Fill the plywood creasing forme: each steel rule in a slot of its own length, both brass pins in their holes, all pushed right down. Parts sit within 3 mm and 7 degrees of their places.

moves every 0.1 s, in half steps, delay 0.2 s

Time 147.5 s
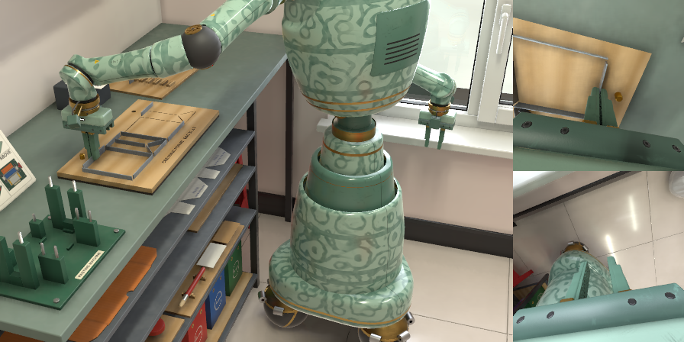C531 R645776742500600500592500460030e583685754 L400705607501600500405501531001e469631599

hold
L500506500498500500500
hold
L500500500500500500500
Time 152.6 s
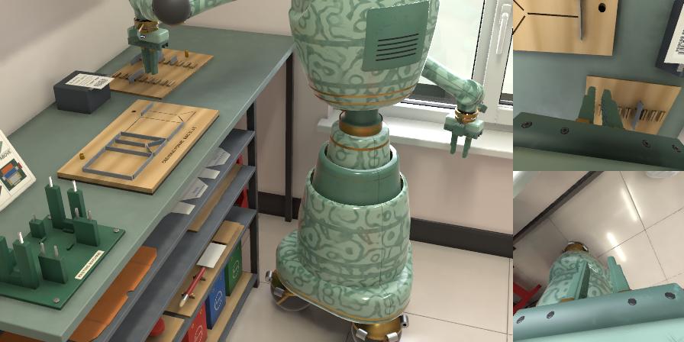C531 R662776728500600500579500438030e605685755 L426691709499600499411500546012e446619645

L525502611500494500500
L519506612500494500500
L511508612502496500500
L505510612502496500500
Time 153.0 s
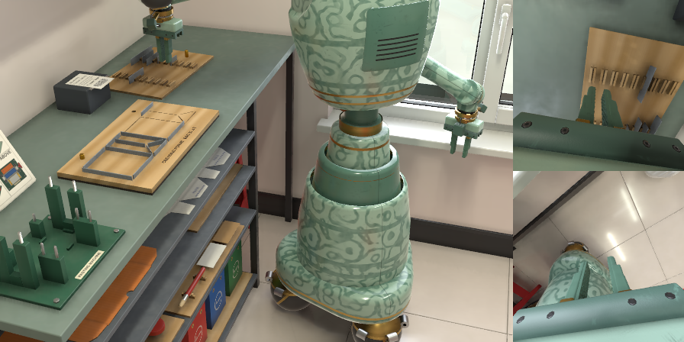C531 R662776728500600500579500438030e605685755 L431691732500600499409500542012e436615667

L499518610502494500500
L494524606e499494614
L492530578502498500500e504502588
L491530546502498500500e505508556
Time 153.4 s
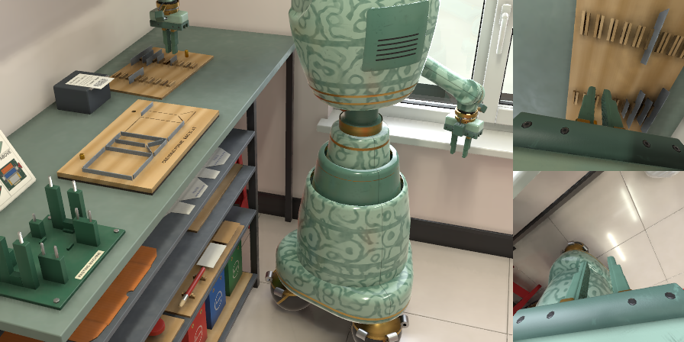C531 R662776728500600500579500438030e605685755 L432694752500600499408500539012e433613685

L494520518e505506524
L498508504
hold
hold
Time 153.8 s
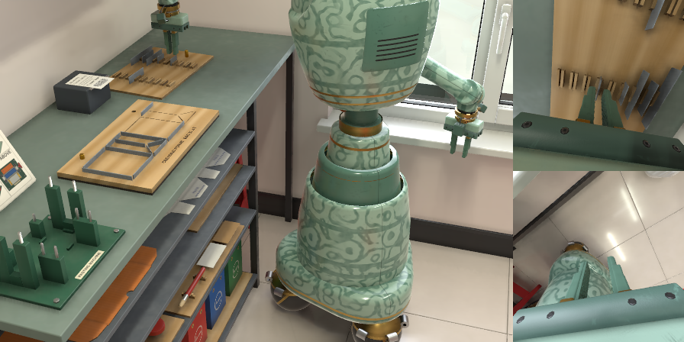C531 R662775729500600500579500438030e606685755 L431700764500600499407501537012e434614699

L498520498
L500536496
L500530496
hold
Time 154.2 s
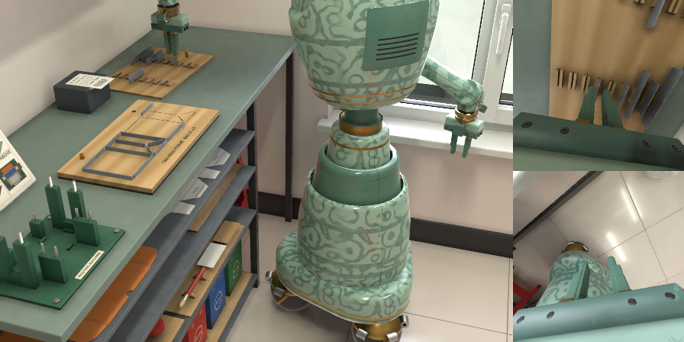C531 R662776728500600500579500438030e606685755 L431703763500600500407500538012e434615700

hold
L502498500500502500488
hold
hold
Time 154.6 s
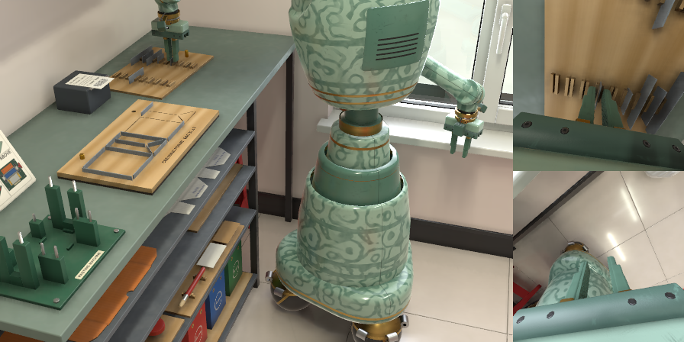C531 R662776728500600500579500438030e606685755 L431706763500600500407500538012e434616700

hold
L500494498
L500468498
L500444500
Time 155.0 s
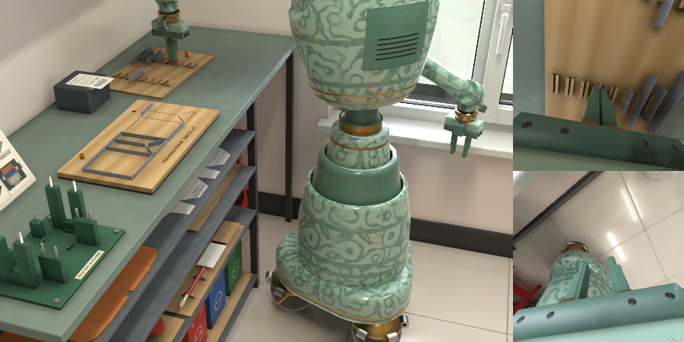C531 R662776729500600500579500438030e606685755 L431706763500600500408500538001e434616700

L500454500
hold
L500498500
hold
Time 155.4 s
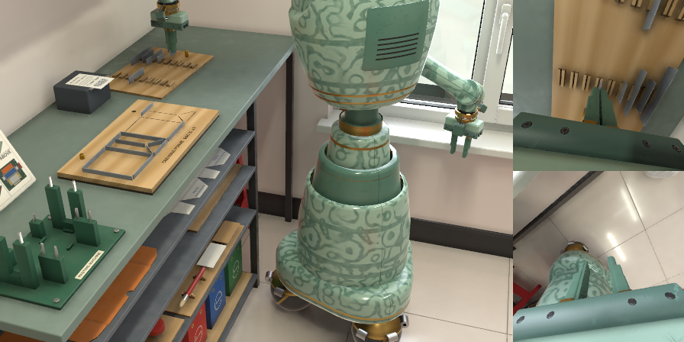C531 R662776728500600500579500438030e606685755 L431697763500600500408500538001e434613697

L502496496500498500500
L503482478500494500500
L507468454500490500500
L510468424500482500500
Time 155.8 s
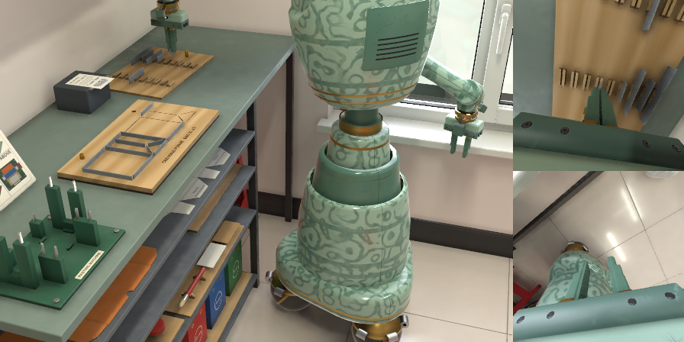C531 R662776729500600500579500438030e606685755 L431697763500600500407500537001e434613695

L516476398500476500500
L517484386500474500500
L517488386500472500500
L519494386500472498500e535524377
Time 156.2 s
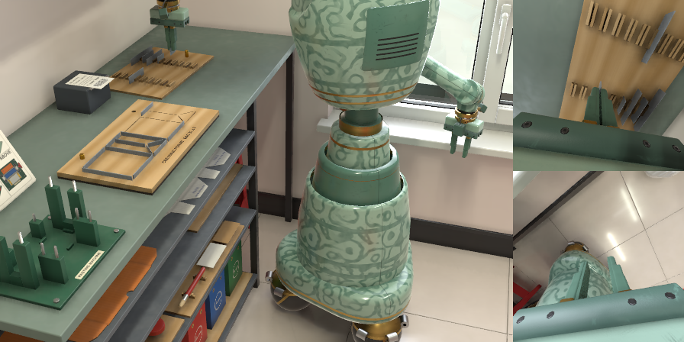C531 R662776729500600500579500438030e606685755 L434691746500600500403500524001e434613674

L519496384500472498500e547532377
L519498386500472498500e557530381
L517500386500472500500e569526386
L517502384500472500500e581522390
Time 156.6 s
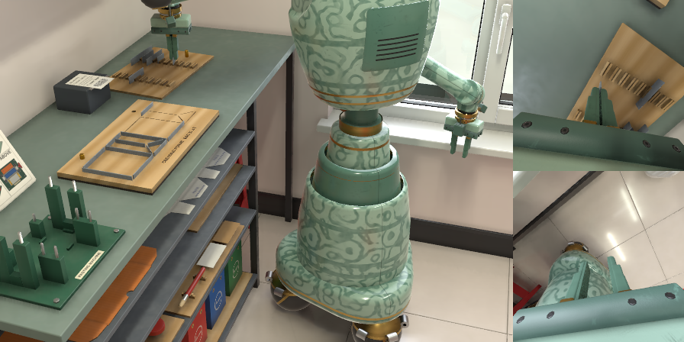C531 R662776728500600500579500438030e605685755 L438690722500600501400500504001e444619648

L517502384498472498500e592516398
L517504384498472498500e600508406
L517506384500472500500e610504415
L519510386500474500500e612490425
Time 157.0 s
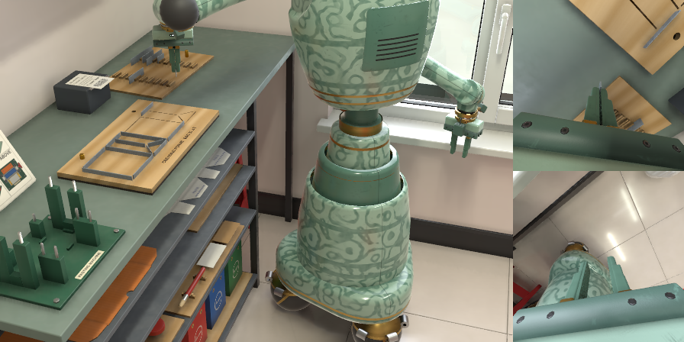C531 R662776728500600500579500438030e605685755 L442690699500600502401500484001e463622627

L519512388500474500500e603462442
L517520388500472500500e591440456
L516526394500474500500e563412475
L510532422498482500500e526424491
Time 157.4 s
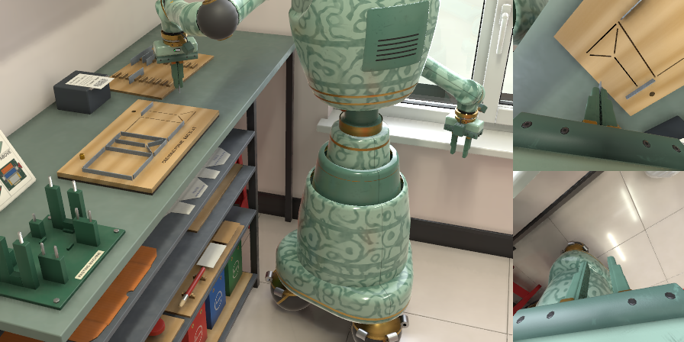C531 R662776728500600500579500438030e605685755 L446692675499600503406500465001e486616614

L507534452498492500500e502456502
L504522480500496500500e498484502
L502508494
hold
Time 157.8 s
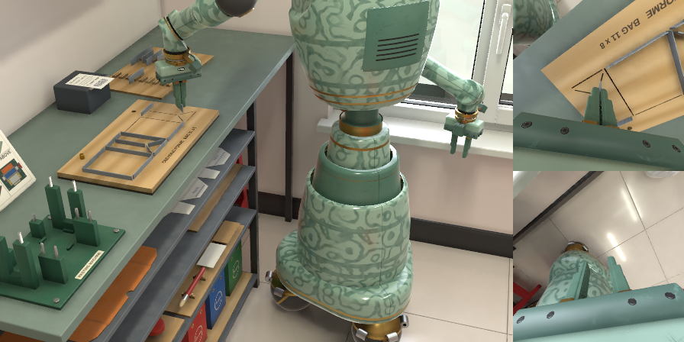C531 R662776728500600500579500438030e605685755 L448699661499600502411500455001e489606613

hold
hold
L498504500
L498508498e490498504
L500510498498500500500e488494504
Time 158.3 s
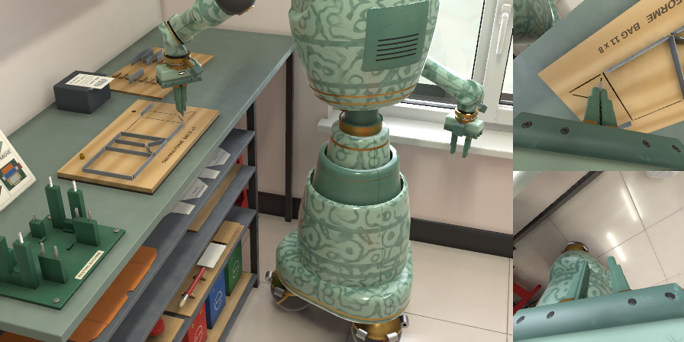C531 R662776728500600500579500438030e605685755 L448699660499600502411500454001e489606613

L500510498e488496504
L500512500e488500504
L500512500e490500502
L500510500e492500502
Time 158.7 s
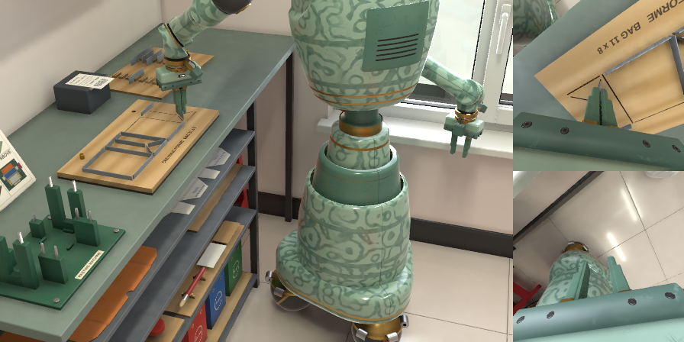C531 R662776729500600500579500438030e605685755 L448701660499600501411500454001e486605614

L500510500e486494506
L500512498496500498500
L500512498
L500512500e480494508
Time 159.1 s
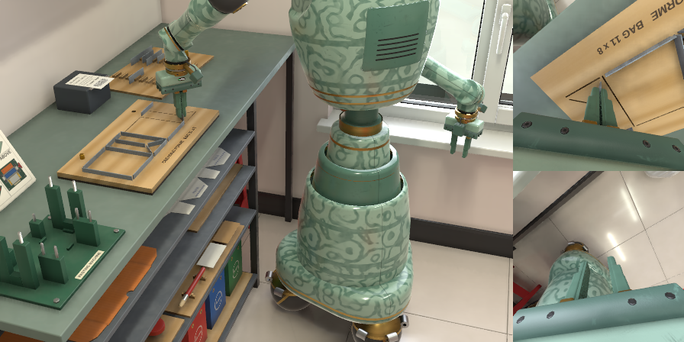C531 R662776728500600500579500438030e605685755 L448704660499600501411500454001e483604615

L502510500e484494508
Le490496506
hold
L500500500
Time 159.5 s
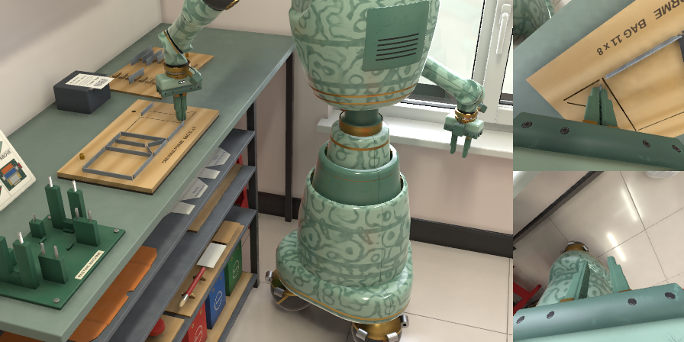C531 R662776728500600500579500438030e605685755 L448706660499600500411499454001e480603616

hold
hold
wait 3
L502500498500500500511
hold
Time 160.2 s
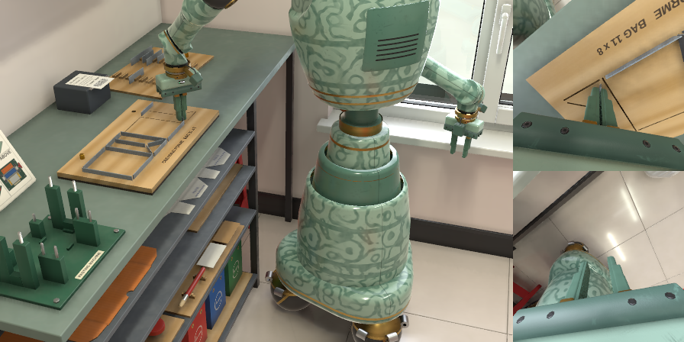C531 R662776728500600500579500438030e605685755 L448706660500600500411500454001e480603616

L500500500
hold
L500490500
L500472500e494464508
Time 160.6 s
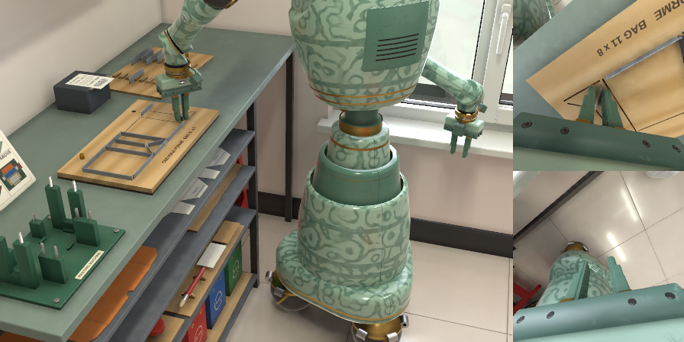C531 R662776728500600500579500438030e605685755 L448706660500600500411500454012e480603616

L496458516500504498500e475442523
L489454550500512498500e451446537
L482460582500518500500e439474543
L478472597500522500500e433500544
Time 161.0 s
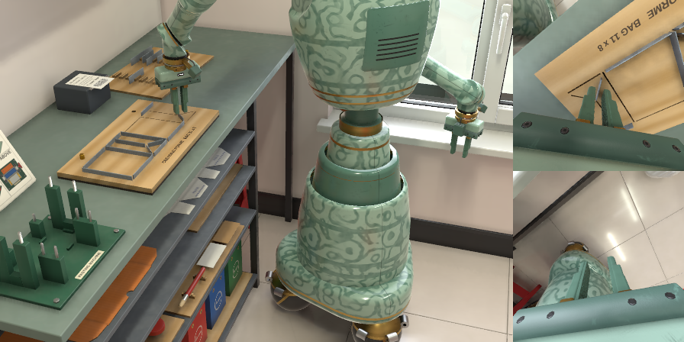C531 R662776728500600500579500438030e606685755 L447698664500600500409500458012e475594620

L476482599500522500500e431518546
L474488601500522500500e427526552
L476492603500524500500e429532556
L476494603502524500500e433534562
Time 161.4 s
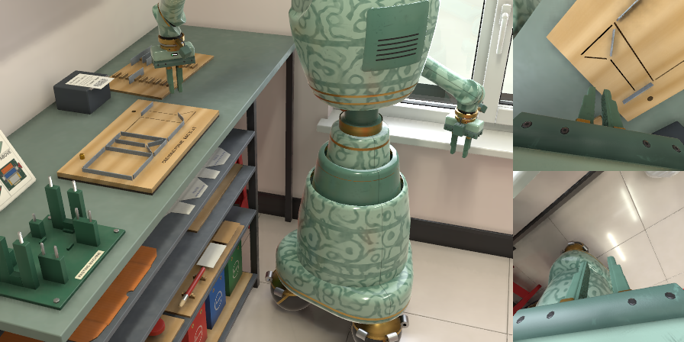C531 R662776728500600500579500438030e605685755 L442694682500600499404500471012e464595628

L476494603502522500500e439538563
L476496603500524502500
L476498601500524502500
L474500601502524500500
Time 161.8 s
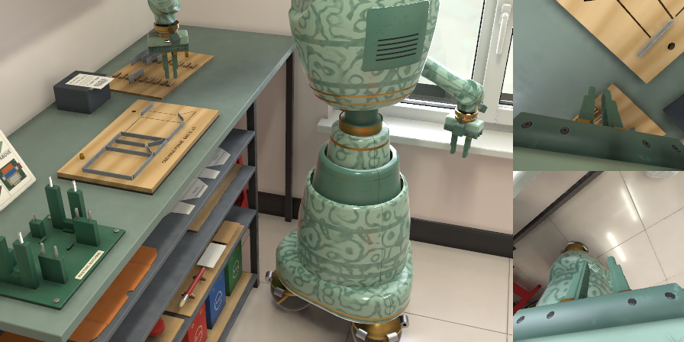C531 R662776728500600500579500438030e605685755 L436693706500600499401500490012e447604644

L474498601502522500500
L476500601500522502500
L476500603500524502500
L476502603502524500500
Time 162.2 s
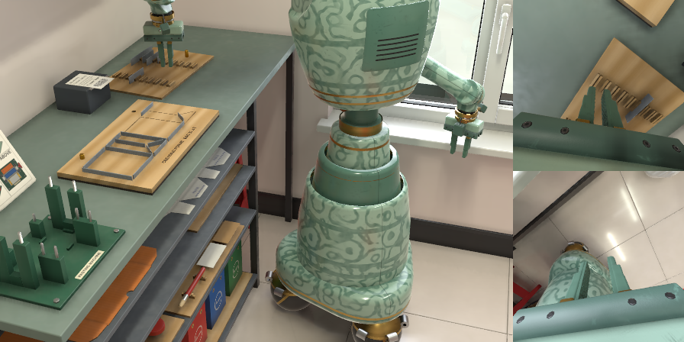C531 R662776728500600500579500438030e605685755 L430693727500600499400500507012e438613661

L476504601502524500500
L474506601502524502500e490530592
L474510601502522502500e496528596
L474516599500522502500e502526600
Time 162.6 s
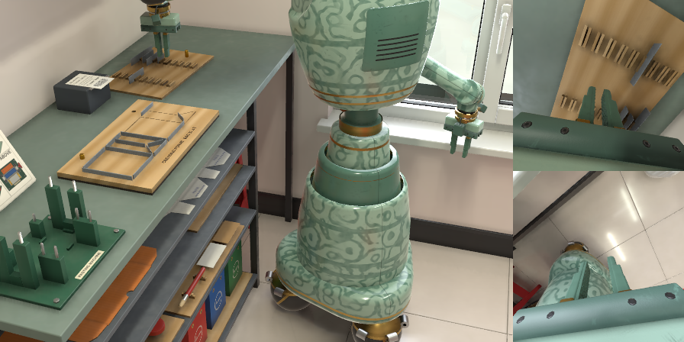C531 R662776728500600500579500438030e605685755 L426694746501600500402501522012e434619675

L480524586500520502500
L483526564502514502500
L489522534502506502500
L494512512
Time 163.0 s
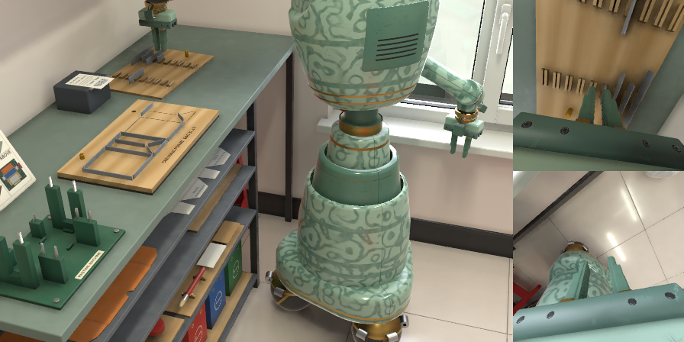C531 R662776729500600500579500438030e605685755 L421699767501600499407501537012e435626698

L498504502
hold
hold
hold
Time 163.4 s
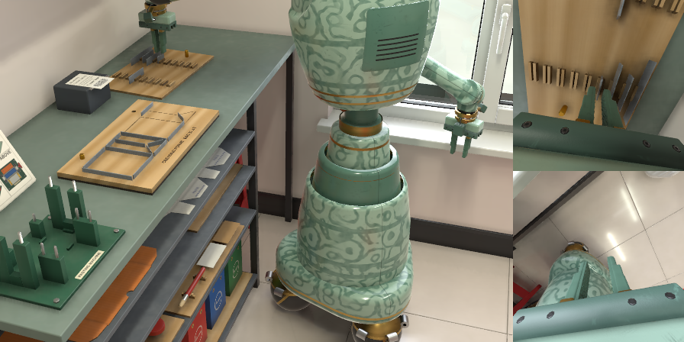C531 R662776729500600500579500438030e605685755 L420700769500600500407500538012e436627701

hold
hold
L498498498
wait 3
L500520500498502500500
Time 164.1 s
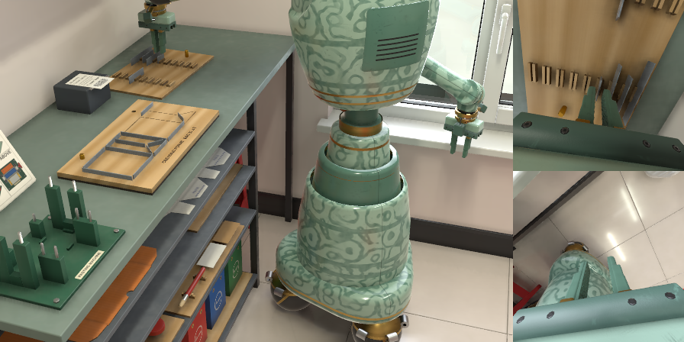C531 R662776728500600500579500438030e605685755 L420700768500600500407500538012e436627700

L500538502498502498500
L502532502
hold
L500500498
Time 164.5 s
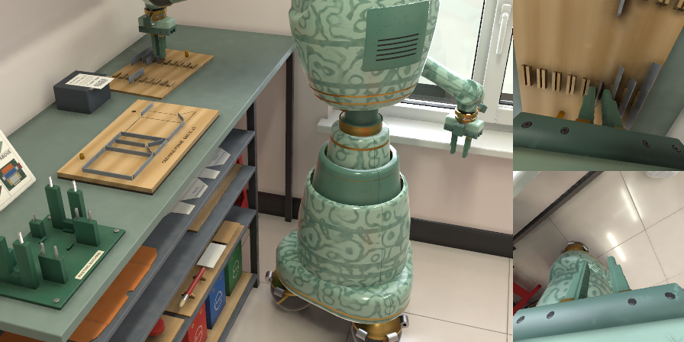C531 R662776729500600500579500438030e605685755 L420706769501600499408502538012e436630702

L500500498500500500488
hold
hold
hold
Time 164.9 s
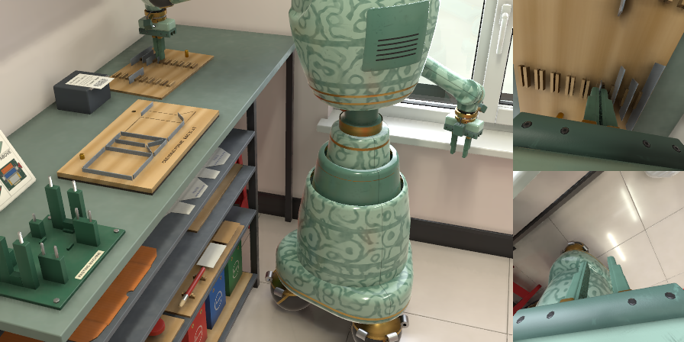C531 R662776729500600500579500438030e605685755 L420706768501600499408502538001e436630702

L500494500
L500466500
L500442500
L500452500
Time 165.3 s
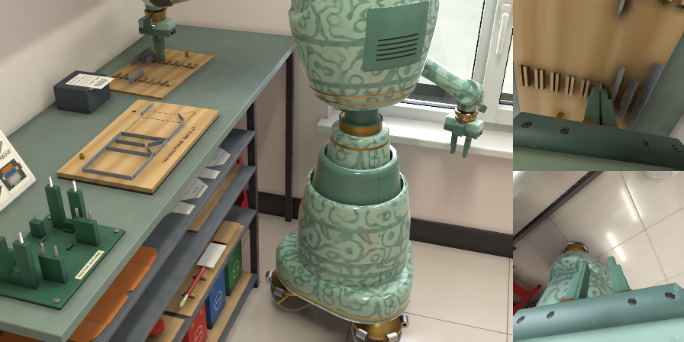C531 R662776729500600500579500438030e605685755 L420704768501600499408501538001e436629702

hold
L500498500
hold
hold
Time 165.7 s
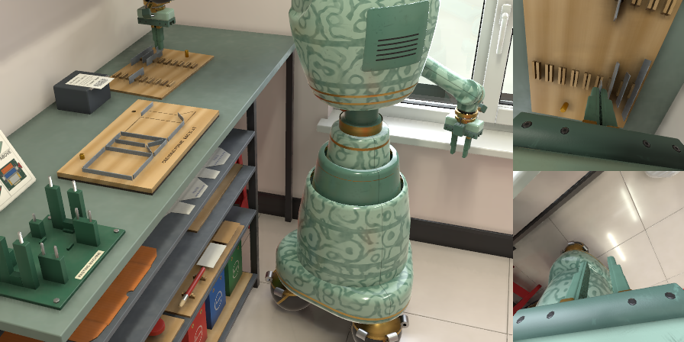C531 R662776729500600500579500438030e605685755 L420698769501600499408501538001e436627701

hold
hold
L502500500
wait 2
L500498500
hold
L504490490500502500500
L509474470500506500500
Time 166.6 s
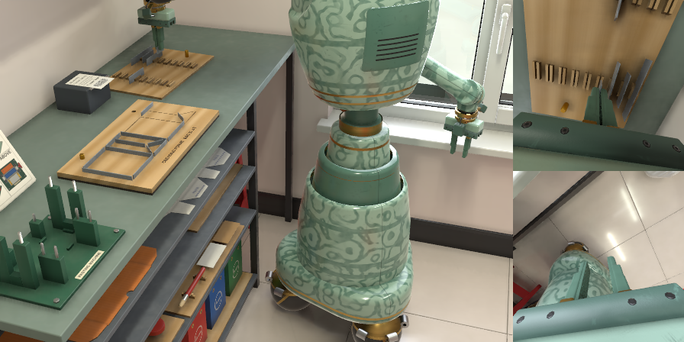C531 R662776729500600500579500438030e605685755 L420698769501600499408502538001e436627701

L517464440500510500500
L524468413500516500500
L530478395502522500500
L531486389502524500500
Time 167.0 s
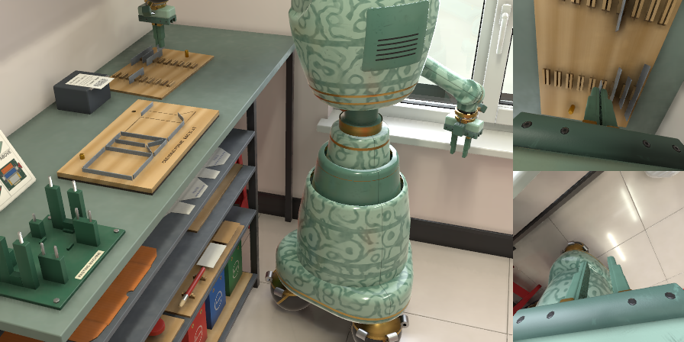C531 R662776729500600500579500438030e605685755 L422693760501600499410501543001e434623688

L533490387500524500500
L533494387500524498500
L531496389500522498500
L531498389500522498500
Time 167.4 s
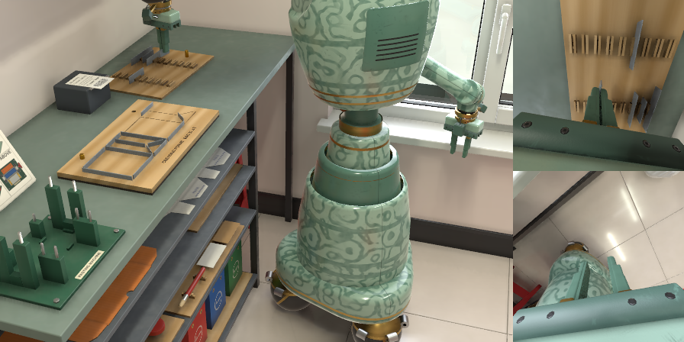C531 R662776728500600500579500438030e605685755 L428690741500600500417500556001e435617671

L533500387500524500500e544456407
L533500387500524500500e552458411
L533502389500522498500e560460411
L531506387498522498500e566462418
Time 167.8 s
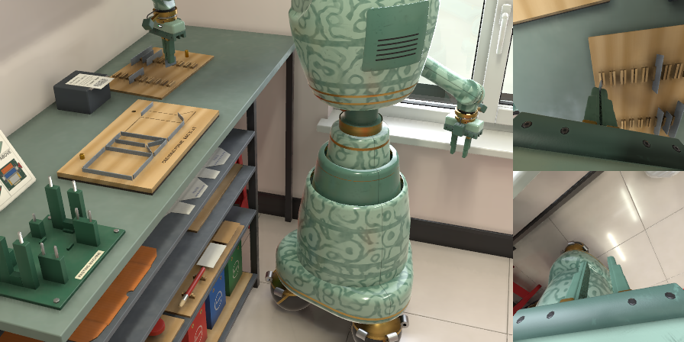C531 R662775729500600500579500438030e605685755 L436689715500600501429500570001e445605646

L531508389500524498500e572464424
L531510391500524498500e576466430
L531516391500522500500e581474436
L532526393500522500500e581484442
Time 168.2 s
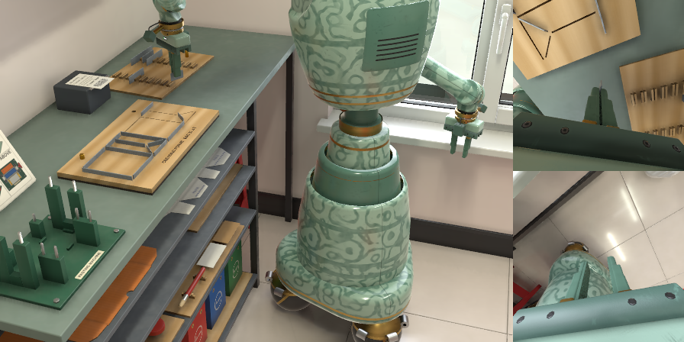C531 R662776729500600500579500438030e605685755 L443691692502600501442500581001e461598630

L526534411500518500500e563496459
L517538442500512500500e533506477
L507530470e510510492
L502514488e500506500
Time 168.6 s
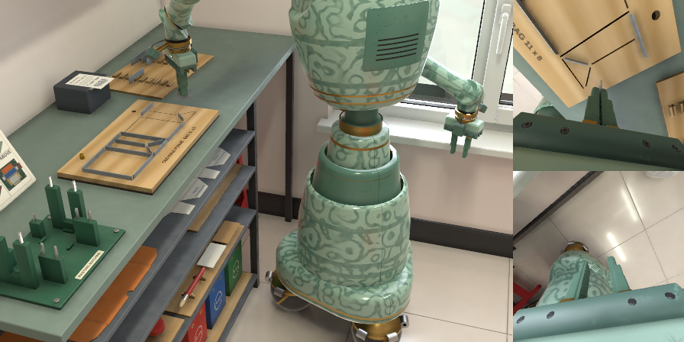C531 R662776728500600500579500438030e605685755 L450697672502600502454499589001e474596621

Le498502502
hold
hold
hold
